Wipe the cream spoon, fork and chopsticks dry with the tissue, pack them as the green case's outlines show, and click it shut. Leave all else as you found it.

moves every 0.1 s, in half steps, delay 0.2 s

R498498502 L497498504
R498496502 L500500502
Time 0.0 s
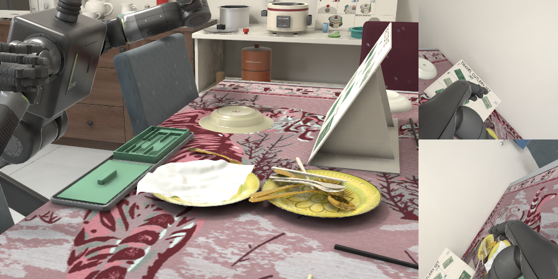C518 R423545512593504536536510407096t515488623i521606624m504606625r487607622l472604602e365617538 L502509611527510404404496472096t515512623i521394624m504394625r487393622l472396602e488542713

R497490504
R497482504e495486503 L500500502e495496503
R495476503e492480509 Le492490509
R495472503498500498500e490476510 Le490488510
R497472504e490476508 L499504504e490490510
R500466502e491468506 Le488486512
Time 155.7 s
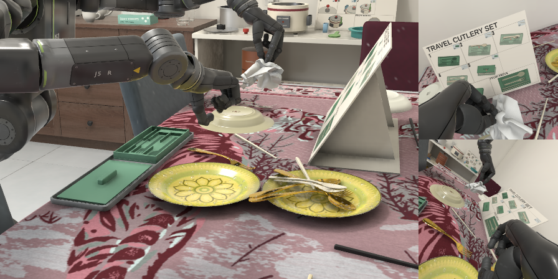C518 R506576515521594527559466573007t518531606i518563608m507543574r490540566l479539559e415535446 L537562606491594466402498521000t515459625i524450626m503454625r490457556l478458551e466534689

L500492522
hold
hold
hold
hold
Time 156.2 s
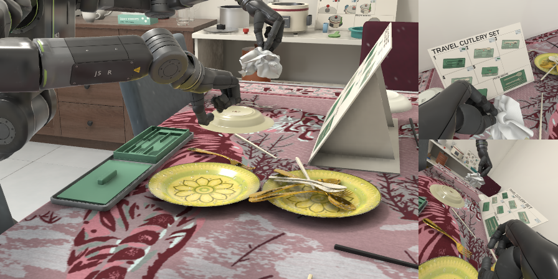C518 R506576515521594527559466573007t518531606i518563608m507543574r490540566l479539559e415535446 L538560616486590460406500533000t515459625i524450626m503454625r490457556l478458551e462534693

hold
hold
hold
hold
hold
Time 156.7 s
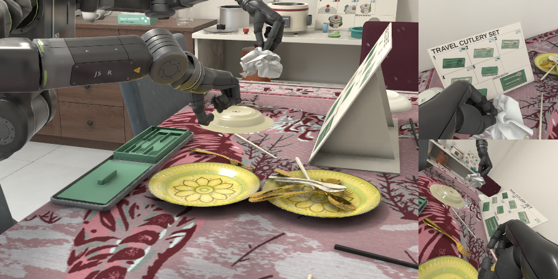C518 R506576515521594527559466573007t518531606i518563608m507543574r490540566l479539559e415535446 L538560616486590460405500533000t515459625i524450626m503454625r490457556l478458551e462534693

hold
hold
hold
hold
hold
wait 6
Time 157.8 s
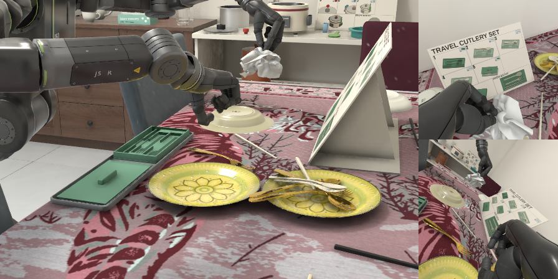C518 R506576515521594527559466573007t518531606i518563608m507543574r490540566l479539559e415535446 L538560616486591460405500533000t515459625i524450626m503454625r490457556l478458551e462534693

hold
hold
hold
hold
hold
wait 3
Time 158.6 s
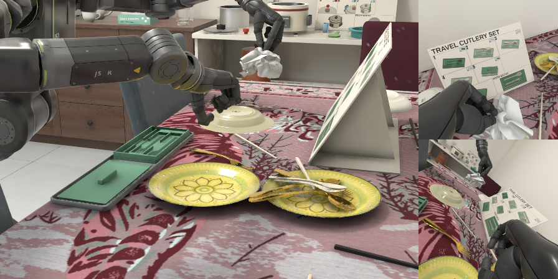C518 R506576515521594527559466573007t518531606i518563608m507543574r490540566l479539559e415535446 L538560616486591460405500533000t515459625i524450626m503454625r490457556l478458551e462534693

hold
hold
hold
hold
hold
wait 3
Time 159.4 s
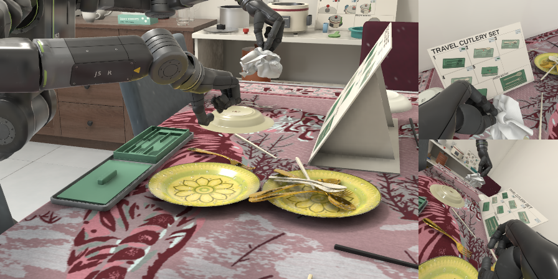C518 R506576515521594527559466573007t518531606i518563608m507543574r490540566l479539559e415535446 L538560616486591460405500533000t515459625i524450626m503454625r490457556l478458551e462534693

hold
hold
hold
hold
hold
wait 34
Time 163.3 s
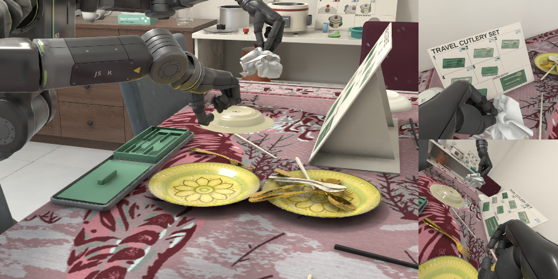C518 R506576515521594527559466573007t518531606i518563608m507543574r490540566l479539559e415535446 L538560616486591460405500533000t515459625i524450626m503454625r490457556l478458551e462534693

hold
hold
hold
hold
hold
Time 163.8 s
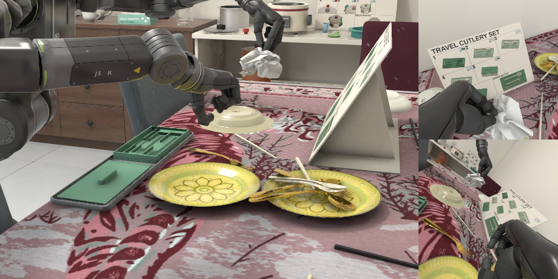C518 R506576515521594527559466573007t518531606i518563608m507543574r490540566l479539559e415535446 L538560616486591460405500533000t515459625i524450626m503454625r490457556l478458551e462534693

R525510529500510500500
R553524556498518502500
R566530573498522502500e581548533
R567528571498524502500
R565526570498524502500
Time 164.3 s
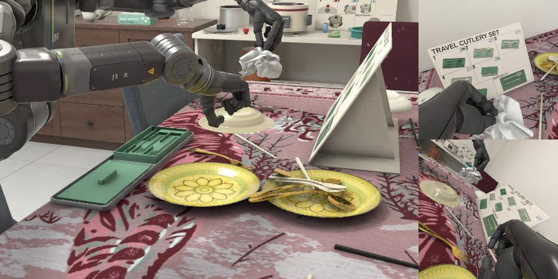C518 R515581524523594524567467567007t518531606i518563608m507543574r490540566l479539559e426542450 L538560616486591460405500533000t515459625i524450626m503454625r490457556l478458551e462534693

R565526570498524502500 L496496501
R567526569498524500500
R565528569498524500500
R558530563498524502500
R551530556498522502500
